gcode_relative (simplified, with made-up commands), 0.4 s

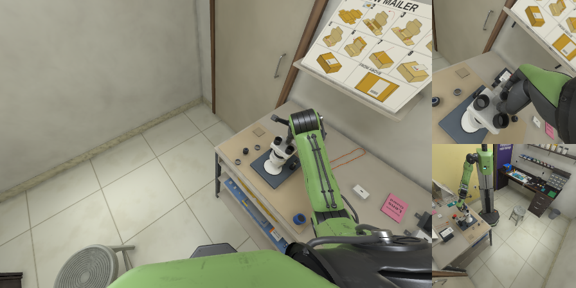R 515 -356 259, 1 -1 -100, 72 -70 1, 15, tips 15 26 125, 15 68 125, 7 44 70, -10 42 62. Base. Camera 122 -8 822, 57 -6 -82, -11 -99 0

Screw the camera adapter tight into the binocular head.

G91 G1 X0.0 Y0.0 Z0.0 A0.0 B0.0 C0.0 S6.6
M100 (thumb) -15.7 8.2 0.5
M100 (index) 15.6 -8.5 0.1
